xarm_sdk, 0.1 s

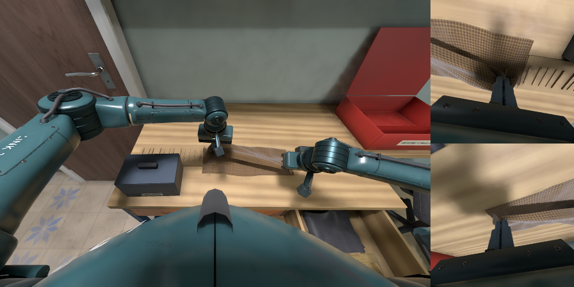R 406 -265 838, 46 -5 -89, 11 99 1, 2. L 484 -4 842, 20 -2 -98, 10 100 0, 2. Base. Head 0 49. Camera 107 0 1297, 66 0 -75, 0 -100 0
right.set_servo_cartesian([406.0, -265.0, 838.0, 179.5, 27.6, 173.4])
right.set_gripper_position(14)
left.set_servo_cartesian([484.3, -3.8, 842.3, -179.9, 11.6, 174.4])
left.set_gripper_position(19)
base.move(0.0, 0.0, 0.0)
head.move(-0.1, 48.8)

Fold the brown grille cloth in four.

right.set_servo_cartesian([405.9, -266.2, 837.8, 179.6, 27.8, 173.6])
right.set_gripper_position(0)
left.set_servo_cartesian([484.0, -3.5, 841.9, -180.0, 11.6, 174.4])
left.set_gripper_position(0)
